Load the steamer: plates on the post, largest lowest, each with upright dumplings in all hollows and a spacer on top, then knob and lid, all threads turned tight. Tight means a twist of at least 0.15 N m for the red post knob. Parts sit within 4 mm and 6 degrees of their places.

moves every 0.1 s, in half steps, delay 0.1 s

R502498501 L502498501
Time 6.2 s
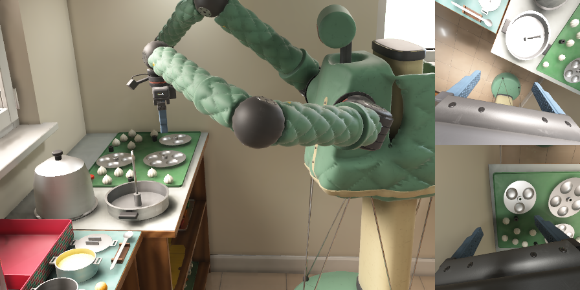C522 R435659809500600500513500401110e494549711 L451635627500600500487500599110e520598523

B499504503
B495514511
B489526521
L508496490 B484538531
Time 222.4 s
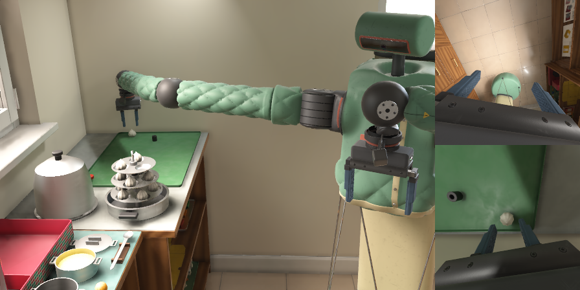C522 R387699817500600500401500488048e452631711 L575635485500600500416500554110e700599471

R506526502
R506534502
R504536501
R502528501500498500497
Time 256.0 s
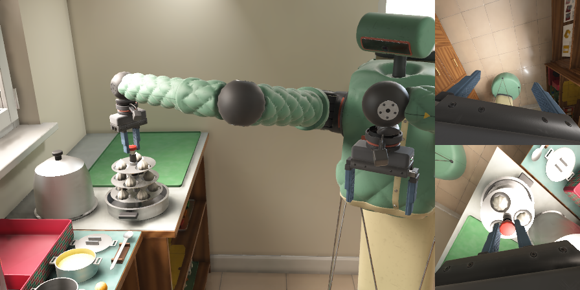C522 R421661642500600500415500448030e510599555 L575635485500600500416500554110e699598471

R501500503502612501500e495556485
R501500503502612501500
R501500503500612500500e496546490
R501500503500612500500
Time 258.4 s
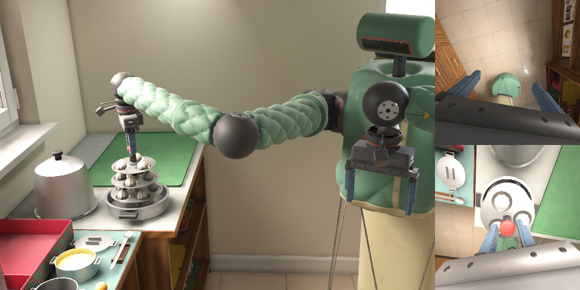C522 R421661642500600501450500586038e507613553 L575635485500600500416500554110e699598471

R501498503500386500500
R501496503500386500500
R502498501500386500500e510472502
R502498501500388500500
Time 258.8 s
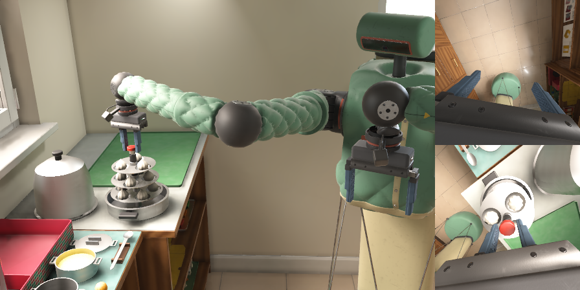C522 R421661642500600501402500522038e509605554 L575635485500600500416500554110e699598471

R501496503500388500500e509468504
R501498503500386500500
R501496503500386500500e508466507
R501498503500390500500
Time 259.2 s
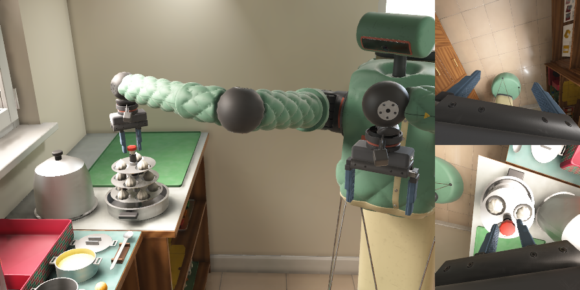C522 R421661642499600500417500444038e510597556 L575635485500600500416500554110e700598471

R501496503500388500500e508460512
R502498501500388500500
R502496501500388500500e509456514
R501498503500388500500
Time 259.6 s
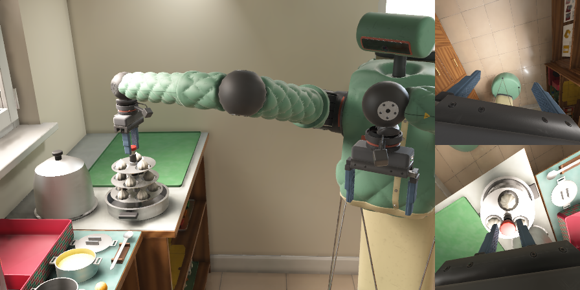C522 R421661642499600500484500401038e512586559 L575635485500600500416500554110e699598471

R501496503500388500500
R501498503500386500500e507458520
R500496500500388500500
R502496501500388500500e507452525
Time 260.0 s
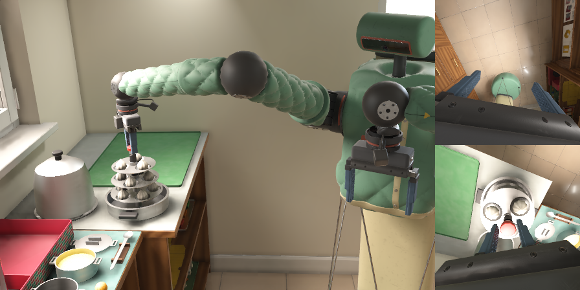C522 R421661642500600499561500421038e513575565 L575635485500600500416500554110e699598471

R502498501500388500500
R501498503500386500500e506448533
R501498503500394500500
R501496503500434500500
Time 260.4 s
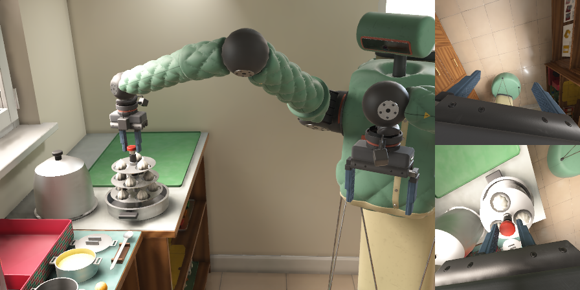C522 R421661642500600500600499491038e515563573 L575635485500600500416500554110e699598471

hold
R500498500500496500500
R500498500500500500462
R502496501
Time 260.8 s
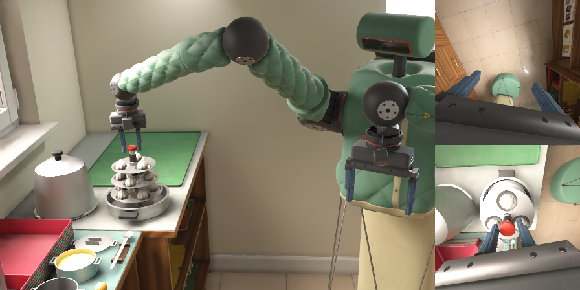C522 R420661642501600500599499511037e515561573 L575635484500600500416500554110e699598471

hold
hold
R501496503499508502500
R501496503499542502500e496530477
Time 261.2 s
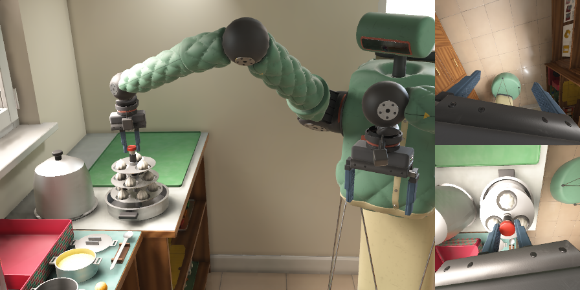C522 R421661642501600500599499510030e515562573 L575635485500600500416500554110e699598471

R501498503500582500500
R501498503500604500500e492566456
R501498503502608501500
R501498503502606501500e492568460
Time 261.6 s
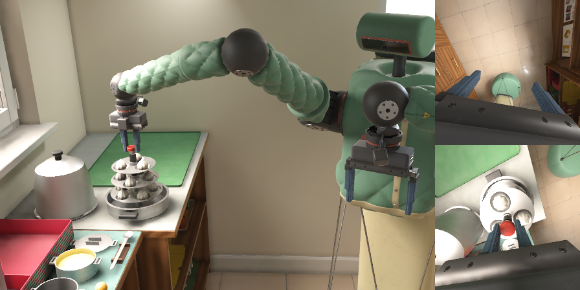C522 R421661642500600499589499454030e514572566 L575635485500600500416500554110e699598471

R501498503500606500500
R501498503500608500500e492566467
R501498503502606501500
R501498503502606501500e494562472
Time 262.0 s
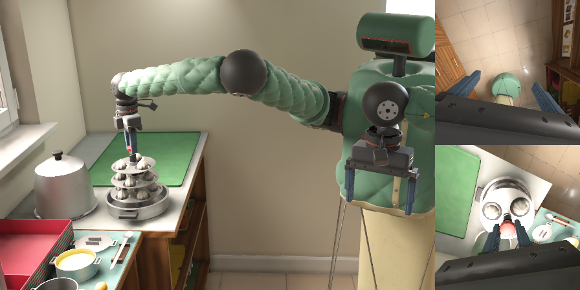C522 R421661642500600499531499405030e512583560 L575635485500600500416500554110e699598471

R501498503500604500500
R501498503500608500500
R501498503503608499500e494560478
R501498503500606500500
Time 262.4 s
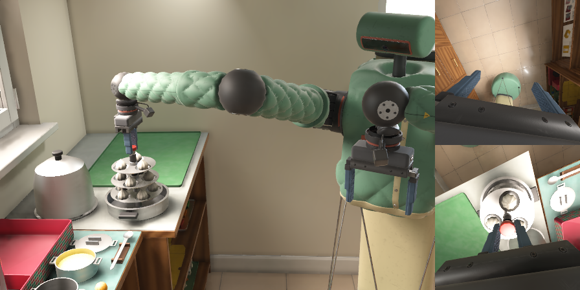C522 R421661642499600499456499410030e511593557 L575635485500600500416500554110e700598471

R501498503500606500500
R501498503501606498500e493556484
R501498503500606500500e497548486
R501498503502606501500
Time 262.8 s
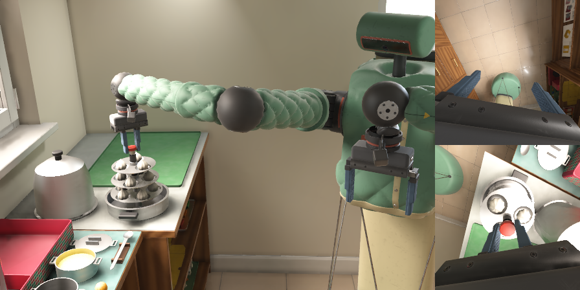C522 R421661642499600500406499466030e509602554 L575635485500600500416500554110e699598471

R501498503501606498500e494550489
R501498503501606498500e495542491
R501498503500608500500
R503498503500608500500
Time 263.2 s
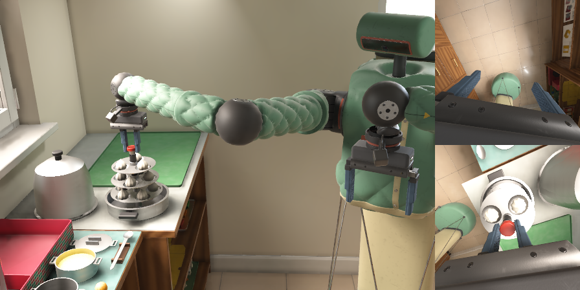C522 R420661642500600500413499550030e508610553 L575635485500600500416500554110e700598471

R501498503500606500500e497540492
R501498503500608500500
R503498503500606500500
R501498503500608500500e494536498
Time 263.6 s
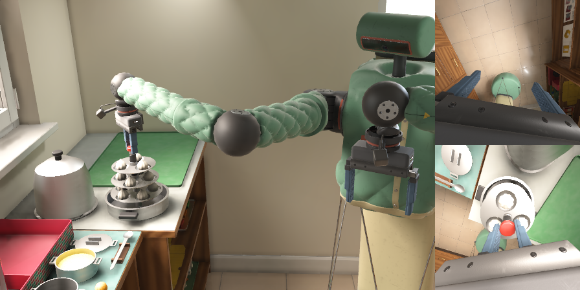C522 R420661642500600500464500593030e506617552 L575635485500600500416500554110e700598471

R501498503500606500500
R501498503500606500500
R501498503500600500500e496530499
R501498503500566500500
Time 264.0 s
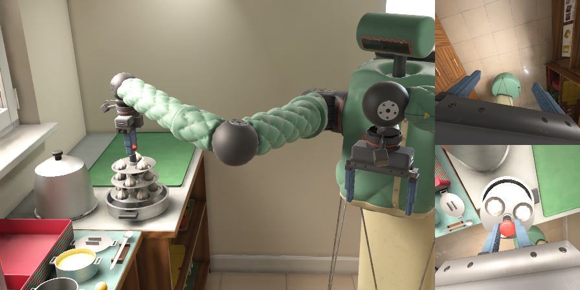C522 R421661642500600500546499589030e505622552 L575635485500600500416500554110e700598471

hold
hold
hold
hold
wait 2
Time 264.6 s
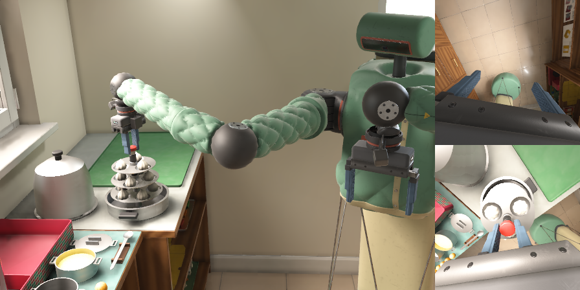C522 R421661642501600500555500583030e505622552 L575635484500600500416500554110e700598471

R500498504
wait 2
R500498504500500500510
R501498503500494500508
R501498503500458500500
R501496503500418500500
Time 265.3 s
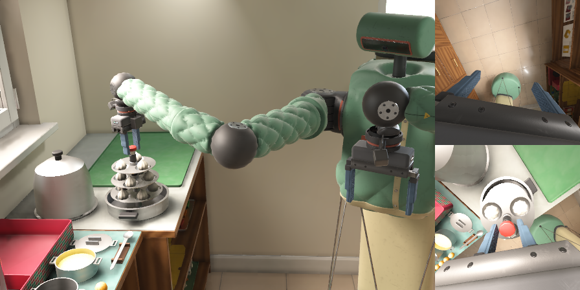C522 R420662642501600500545499589038e505622553 L575635485500600500416500554110e700598471

R501496503500398500500e510482496
R502496501500394500500
R502496501500396500500
R502498501500394500500e509478499
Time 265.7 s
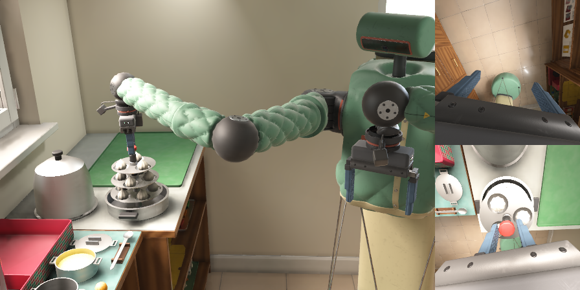C522 R420661642500600501463499593038e506617553 L575635485500600500416500554110e699598471

R501498503500394500500
R501496503500392500500
R502498501498392499500e509476499
R500496500500394500500
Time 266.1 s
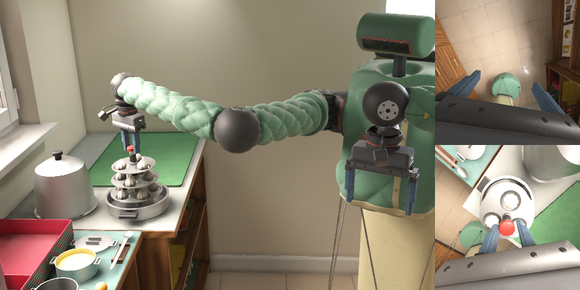C522 R420662642500600501413500550038e507610553 L575635485500600500416500554110e699598471

R501496503500394500500e510472502
R501498503500394500500
R501498503500394500500e509470504
R501496503500396500500
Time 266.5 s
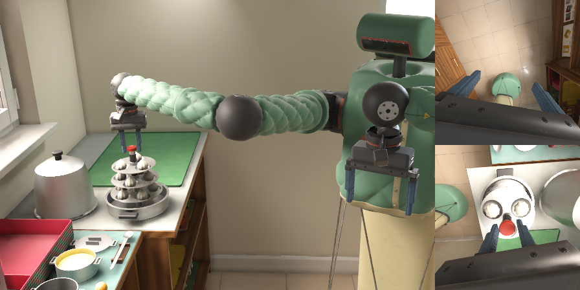C522 R420661642499600501403500474038e509602555 L575635485500600500416500554110e699598471

R502496501500396500500
R501498503500394500500e508466507
R502498501500392500500
R501496503500394500500
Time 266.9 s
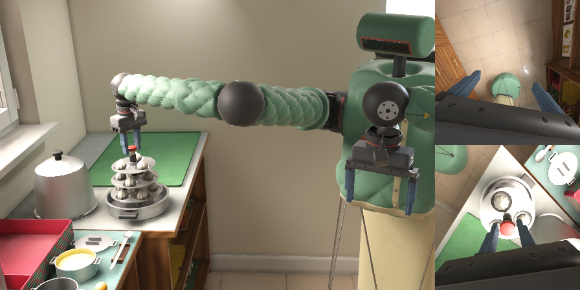C522 R420661642499600500448500414038e511593557 L575635485500600500416500554110e699598471

R502498501500394500500e506466511
R501498503500394500500
R501496503500392500500e507460516
R501496503500394500500
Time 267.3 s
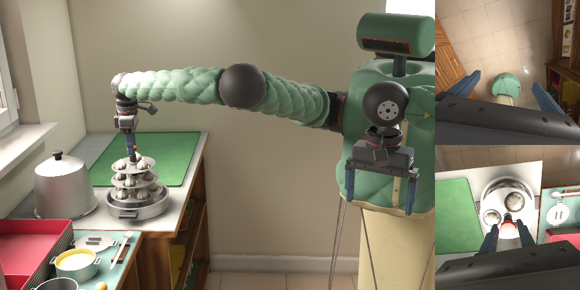C522 R420661642500600500532500405038e512584560 L575635485500600500416500554110e699598471

R502496501500396500500e508460518
R502498501500394500500
R502498501500394500500e506456524
R501498503500396500500
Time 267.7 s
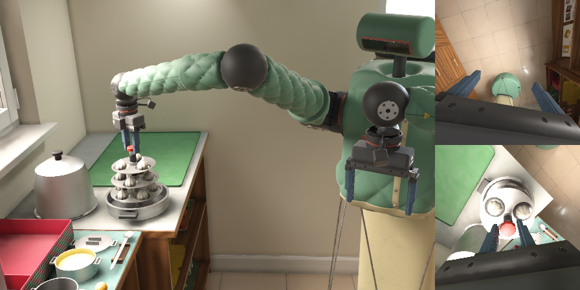C522 R421662642500600499584500445038e513573566 L575635485500600500416500554110e699598471

R501496503500392500500e505452530
R501496503500402500500
R500496500500436500500
R502498501500476500500
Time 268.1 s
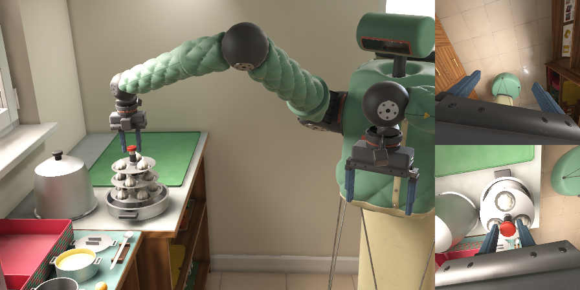C522 R420661642501600499600499508038e515563572 L575635485500600500416500554110e699598471

R502498501500496500500
R502496501500500500462
R501496503
hold
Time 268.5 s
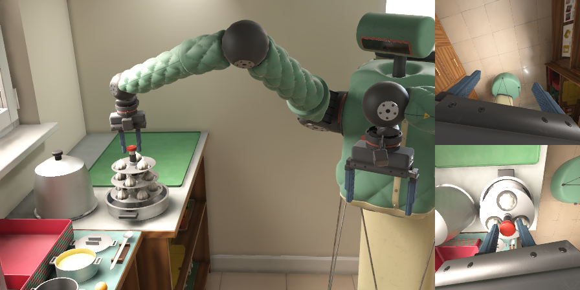C522 R420661642501600500600499510030e515563572 L575635485500600500416500554110e699598471

hold
R501498503500508500500
R501498503500544500500e496532477
R501500503500582500500
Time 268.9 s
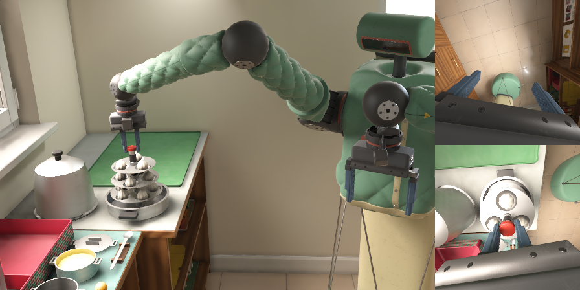C522 R420661642501600499600499498030e514565571 L575635485500600500416500554110e699598471

R501500503502602501500e492568456
R501500503502606501500
R501500503502608501500e491568462
R500500504500608500500
